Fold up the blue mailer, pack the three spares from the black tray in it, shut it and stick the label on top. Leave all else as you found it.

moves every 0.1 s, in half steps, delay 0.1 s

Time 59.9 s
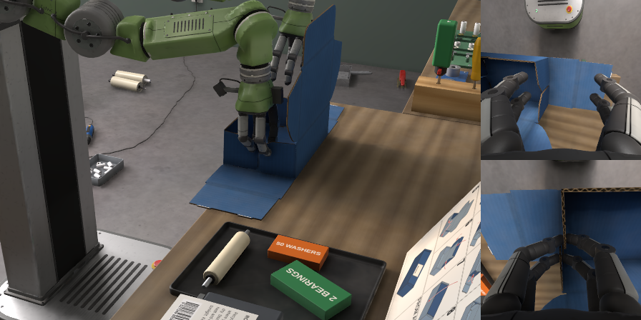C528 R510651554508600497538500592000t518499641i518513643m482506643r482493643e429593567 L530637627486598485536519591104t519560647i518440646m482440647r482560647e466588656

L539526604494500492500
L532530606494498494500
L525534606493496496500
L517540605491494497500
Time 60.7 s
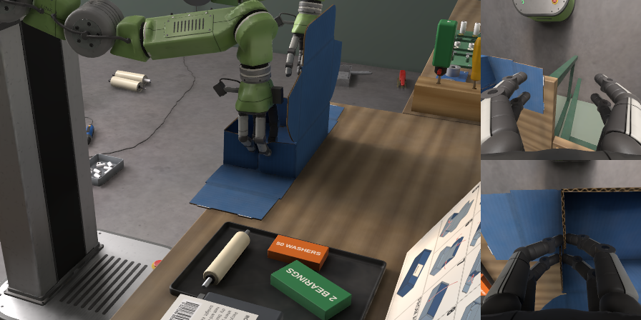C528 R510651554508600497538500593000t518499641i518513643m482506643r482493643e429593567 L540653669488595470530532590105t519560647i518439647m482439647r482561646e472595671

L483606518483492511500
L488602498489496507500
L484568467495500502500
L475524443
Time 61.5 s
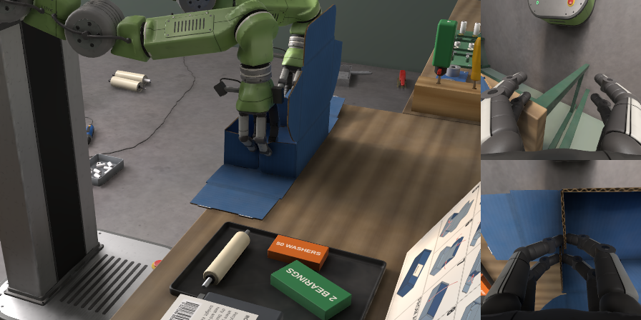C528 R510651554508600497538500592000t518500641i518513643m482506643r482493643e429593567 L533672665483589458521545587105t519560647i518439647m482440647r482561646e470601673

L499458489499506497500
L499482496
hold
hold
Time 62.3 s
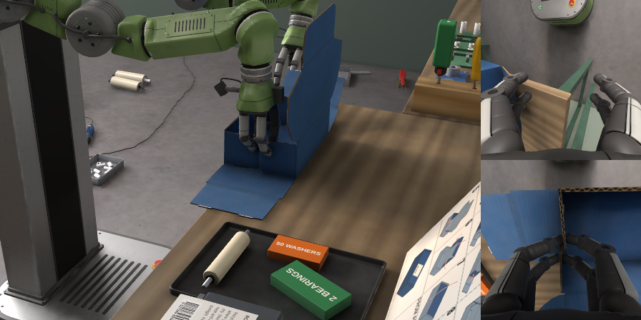C528 R511651554508600497538500592000t518500641i518513643m482506643r482493643e430593567 L532655659484590460533543584099t519557647i518442647m482443647r482558646e467597670

L484420416511524504500i500505500m500503499r500495500
R501510498 L487432409514514509500t500504500i500505500m500503500r500494500
L490448406511504510500t500492500i500522498m500520498r500475498
L490462406508498507500t500475497i500541491m500540491r500458491
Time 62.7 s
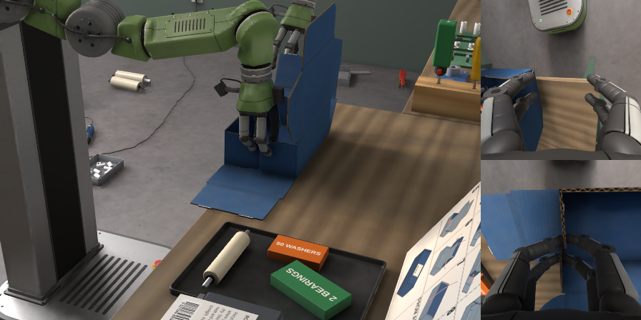C528 R511651554508600497538500592000t518500641i518513643m482506643r482493643e430593567 L529639642478593471546537581081t519549647i518452646m482453647r482549646e467587663

L488478411505490504500t500467494i500542488m500542488r500457488
L485490419502484501500t500507500i500482502m500479502r500518502
L481506430499482497500m500458506
L480518440496484494500m500449504
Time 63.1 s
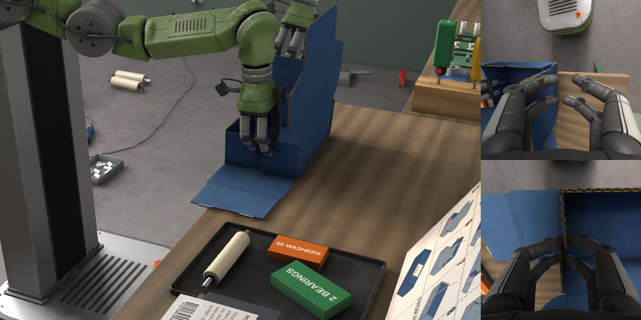C528 R511651554508600497538500592000t518500641i518513643m482506643r482493643e430593567 L527633624476593474540534585022t519525644i518487640m482487640r482513640e467583657

L481532451496490494500m500466497
L481540458493496496500m500475496
L486546468494500500500
L489544477496500501500m500495499
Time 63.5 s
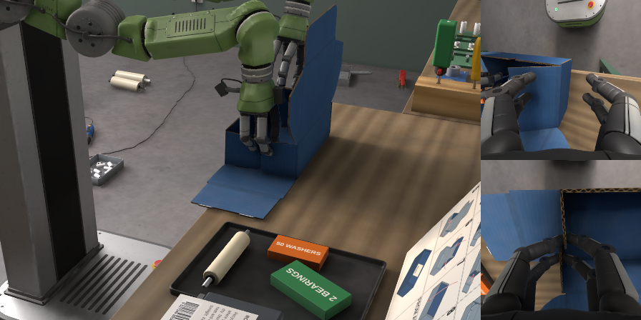C528 R511651554508600497538500592000t518500641i518513643m482506643r482493643e430593567 L524639613482593469535535587078t519547647i518453647m482438645r482547647e462588655

L496528488m500512502
L497512497m500518503
L498504499500500500500m500517502
Lm500511501
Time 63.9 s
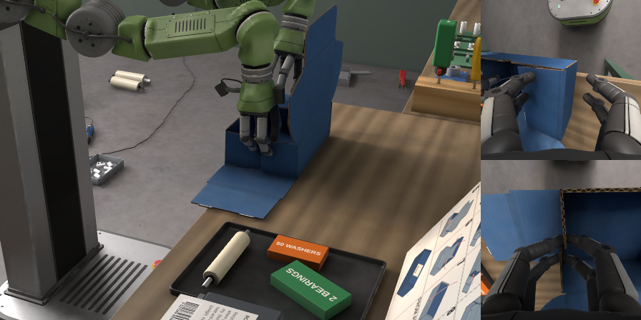C528 R511651554508600497538500592000t518500641i518513643m482506643r482493643e430593567 L523645610481593467535538586079t519547647i518452646m482442645r482547647e462591655

Lt500501500i500503500m500503501r500497500
L494502492503500497500t500499500i500505500m500506501r500495500
L493504483t500498500
L491506482506498494500t500497500i500505500m500505500r500495500
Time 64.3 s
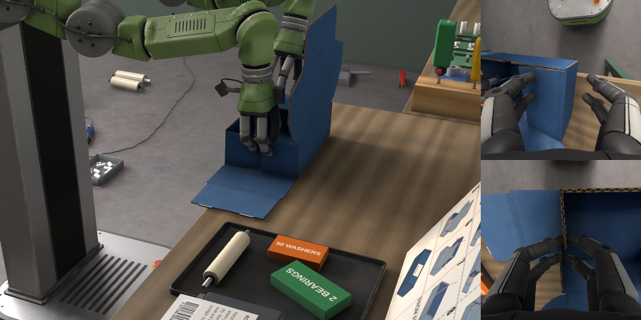C528 R511651554508600497538500592000t518500641i518513643m482506643r482493643e430593567 L522645610481593467535538586077t519547647i518454646m482450647r482545647e461592655

L493508485507498492500t500497500i500505500m500505500r500495500
L491510489510500491500t500497500i500505500m500505500r500495500
L492512491512500489500t500496500i500505501m500505500r500495500
L494514494516500491500t500495500i500505501m500505500r500495500
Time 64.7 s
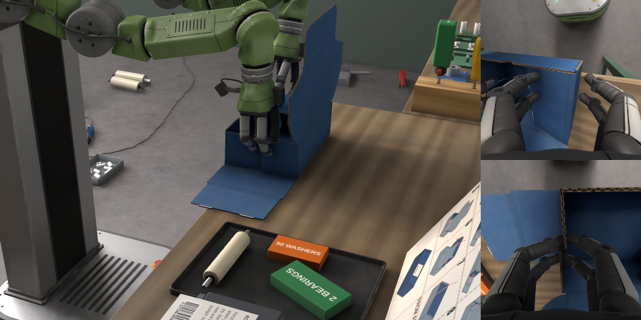C528 R511651553508600497538500592000t518500641i518513643m482506643r482493643e430593567 L521646607486595471536532588069t519544647i518459646m482457647r482540647e459593654

L496516494518500489500t500495500i500500501m500505500r500495500
L498518495518500489500t500495500i500499500m500505500r500499500
L499518497518500491500t500495500m500505500
L500518500520500492500t500495500m500499500
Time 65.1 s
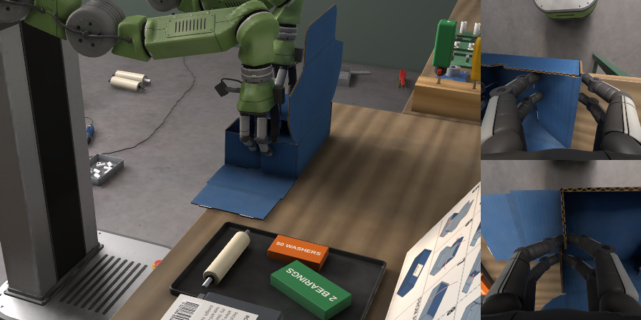C528 R511651553508600497538500592000t518500641i518513643m482506643r482493643e430593567 L521649606493598482538520591061t519538647i518461647m482462646r482537647e457594653

L499518502520500492500t500494499i500510499m500509499r500489498
L499516502517500493500r500490499
L501514504515500494500t500495499i500511499m500512499r500490499
L501512504510500495500t500495499r500491499
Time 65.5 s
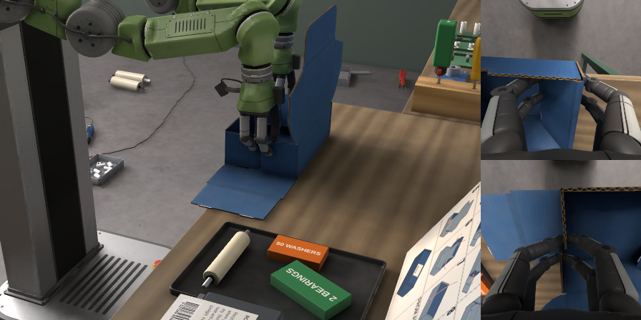C528 R511651553508600497538500592000t518500641i518513643m482506643r482493643e430593567 L521652606498600494538506592052t519533646i518466646m482466646r482533646e457595650

L502510507508500496500t500494499i500507499m500509498r500491498
L502506507t500492499i500509499m500511498r500488498
L502502507t500491499i500511498m500513498r500487498
L502500507t500491499i500512498m500513498r500486498
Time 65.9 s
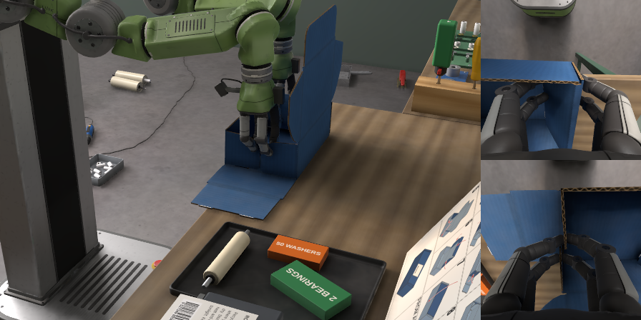C528 R511651553508600497538500592000t518500641i518513643m482506643r482493643e430593567 L521654607501600500539500592039t519528645i518472646m482473645r482527645e457595650

L502500505t500490498i500512497m500513497r500485497
L501500504t500490498i500511498m500513497r500484496
L501500503t500489497i500511497m500513496r500483495
L499498502t500489497i500510497m500513496r500482494
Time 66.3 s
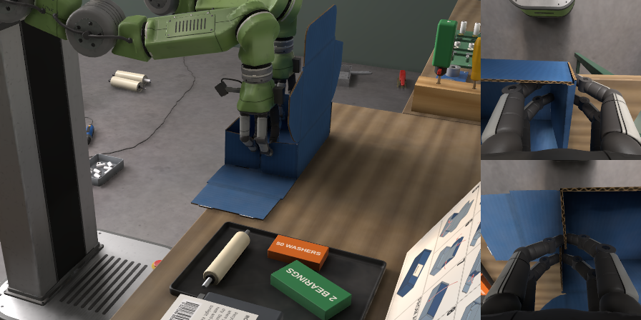C528 R511651554508600497538500592000t518500641i518513643m482506643r482493643e430593567 L522655609500600500538500592020t519520644i518483644m482483644r482519645e457596650

Lt500489497i500510497m500513496r500482494
Lt500490497i500510497m500512496r500482494
Lt500491498i500510497m500512496r500483494
Lt500490496i500511496m500513494r500482492
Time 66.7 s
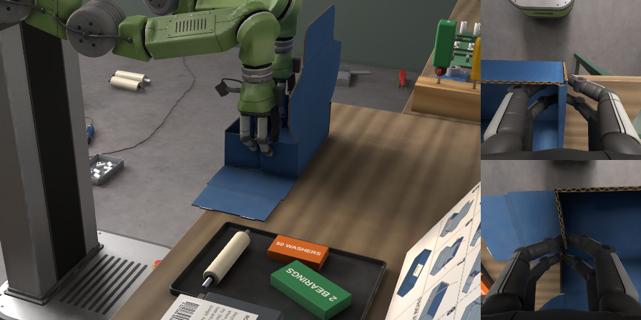C528 R511651553508600497538500592000t518500641i518513643m482506643r482492643e430593567 L522655610500600500538500592005t519512643i518491643m482491643r482511644e457596651

Lt500489495i500512495m500514493r500480491
Lt500489495i500513494m500515493r500479490
Lt500488494i500514493m500517492r500478489
Lt500487494i500515493m500518491r500477489
Lt500486493i500516492m500519490r500476487
Li500517491m500520489r500475486
Lt500485492i500518490m500521488r500474485
Lt500484492i500519490m500522488r500473485
hold
Rt500509495i500489497m500491496r500510496 L500496494497500501500t500485493i500518491m500521489r500475487
Rt500503498i500496499m500497499r500504499 L501498496493500502500t500487494i500515493m500518491r500477489
R496508499t500499500i500501500m500501500r500499500 L501498498488500504500t500489495i500513494m500516492r500479490
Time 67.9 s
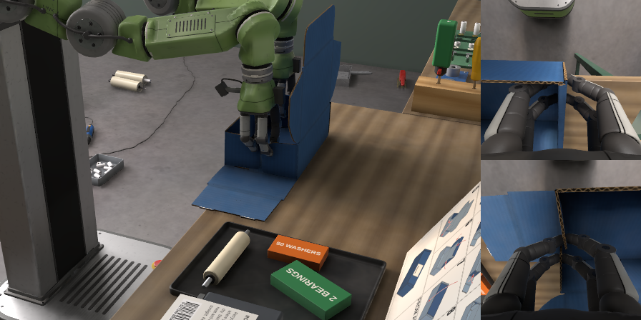C528 R511651553508600497538500592000t518500641i518513644m482506643r482492644e430593567 L522655610500600499538501592004t519511644i518491643m482491643r482511644e457596651

Rt500499500m500501500r500499500 L500498500485500506500i500512495m500515493r500481491
R497506501t500498500i500501500m500502500r500498500 L502500501485500506500t500490495i500512495m500514493
R497500501t500498500i500502500m500502500r500498500 L501500503487500506500t500491496i500511495r500482491
R498494499t500491502i500506501m500507501r500493501 L501500503487500506500r500483492
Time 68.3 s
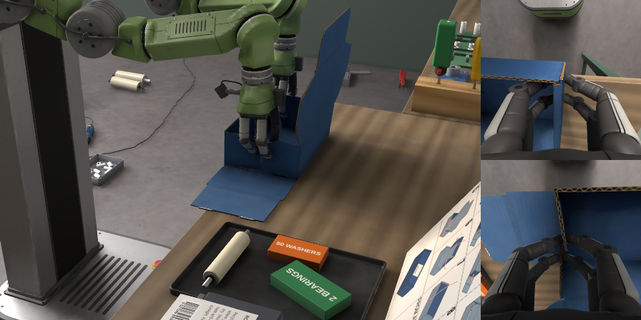C528 R511652553508600497538500592002t518498641i518515644m482509643r482490644e430593567 L523655610496599490538511592004t519510644i518490644m482490644r482510644e457596652

R500486500504500508500t501480504i500514502m500514502r500486502 L501502504485500506500t500492497r500484493
R504472501507500515500t501475505i500519502m500520503r500481502 L501502504486500504500m500515493r500485493
R515438505506500513500t501475503i500522501m500523502r500478501
R527412513t500478502i500521501m500523502r500478501 L499502502497500501500
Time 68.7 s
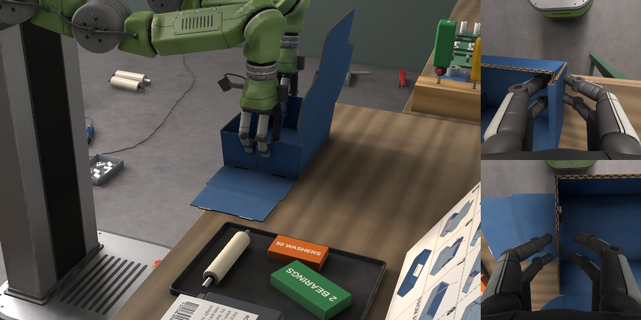C528 R511648553501600500538500592039t518476646i518530646m482524646r482475646e433591567 L523655610493598481537520590004t519510644i518489644m482489644r482509643e457596654

R543428540t500484501r500484501
R553466567i500507500m500510500 Lt500494497m500516492r500486494
R560490584t500496500i500501500r500496500
R561494588i500498500
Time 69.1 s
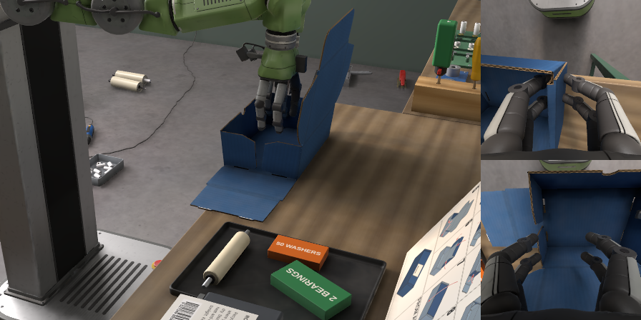C528 R521636563500600500538500592074t518457647i518547647m482543647r482457647e443582568 L523655610493598480537521590004t519510643i518489644m482489644r482509643e457596654

R556496589
R551500591499500497500i500498500
R545506591499500496500
R537510589
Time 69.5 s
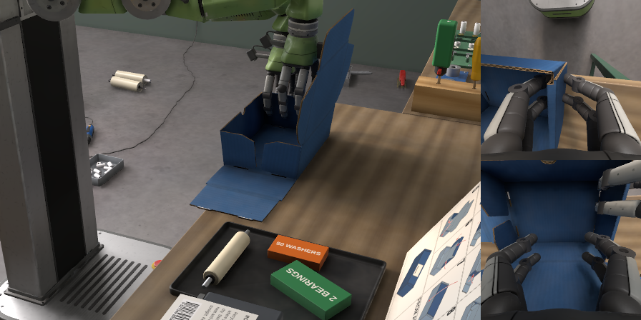C528 R532636582500600499538501592073t518456647i518545647m482544647r482456647e454576575 L523655610493598480537521590005t519510643i518489644m482489644r482509643e457596654

R521508556 Lr500487495
R507502522
R499500502501500498500
hold
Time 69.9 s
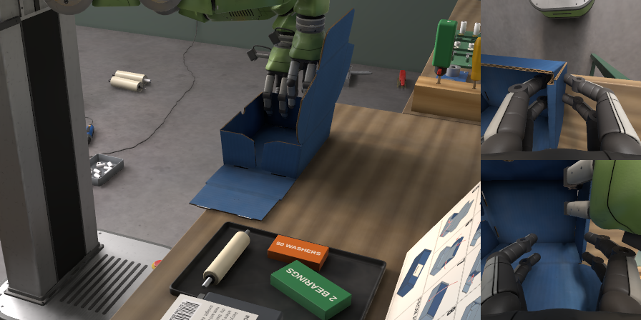C528 R536638592501600500538500592073t518456647i518545647m482544647r482456647e459574581 L523655610493598480537521590005t519510643i518489644m482489644r482509644e457596654

R498500499
R499508497501502498500
R500518494500504500500
R498526493
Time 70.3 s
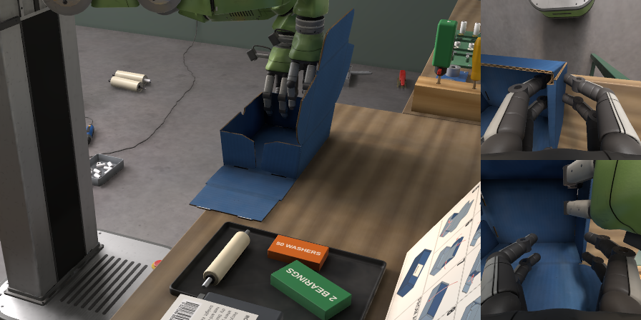C528 R536639592502600500539499592073t518456647i518545647m482544647r482456647e459575581 L523655610493598480537521590005t519510643i518489644m482489644r482509644e457596654

R498528493
R492534491
R491542490 L497502501
R491538490i500496501m500497501
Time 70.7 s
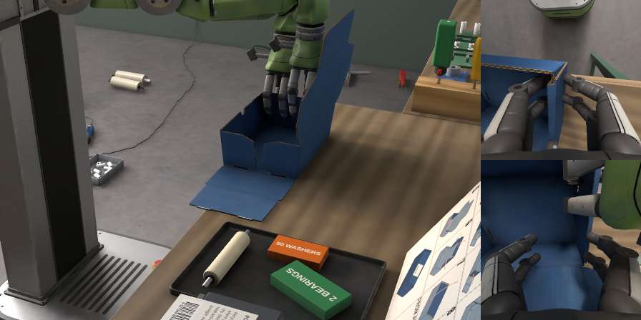C528 R537642591503600502539497592076t518456647i518548645m482547646r482456647e459576580 L523655610493598480537521590005t519510643i518489644m482489644r482509644e457596654

R491538490m500496501
Ri500495503
Ri500494503m500495502
Ri500493503
